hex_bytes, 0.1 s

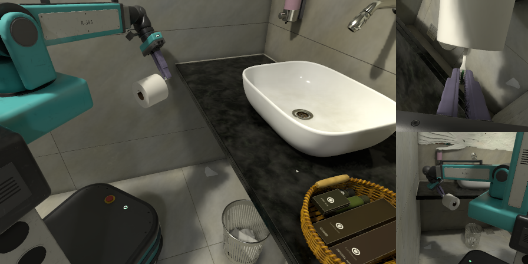R -136 414 980, 42 83 -37, -58 56 59, 9. Camera 1195, -1 59 81, 100 1 0

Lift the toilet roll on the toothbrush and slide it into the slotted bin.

806832843800800800FFF
